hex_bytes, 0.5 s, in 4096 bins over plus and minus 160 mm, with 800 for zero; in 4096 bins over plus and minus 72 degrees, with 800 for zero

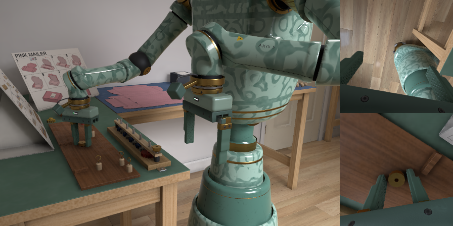R -288 380 964, 1 100 0, -95 0 32, 36. L 75 249 608, -1 100 0, -47 0 88, 110. Base. Camera 403, 0 28 96, 100 -1 0

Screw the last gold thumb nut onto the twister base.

7F98027F38007FE807FFF8057FF8058008008005D1800800800
